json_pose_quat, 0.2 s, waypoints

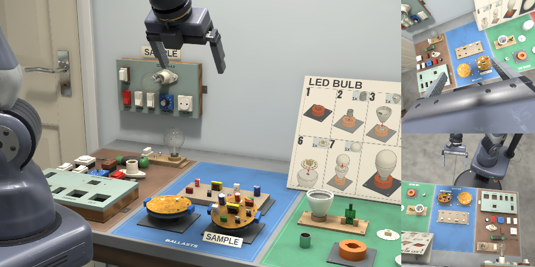R 384 -146 369, 55 16 -82, 26 -97 -2, 110. Camera -450 -854 561, 74 61 -29, 63 -77 -1
{"arm": {"position": [0.384, -0.146, 0.369], "rotation": [0.047, -0.946, -0.122, -0.298], "gripper": 0.110}}

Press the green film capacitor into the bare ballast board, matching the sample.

{"arm": {"position": [0.384, -0.145, 0.368], "rotation": [0.046, -0.946, -0.124, -0.297]}}
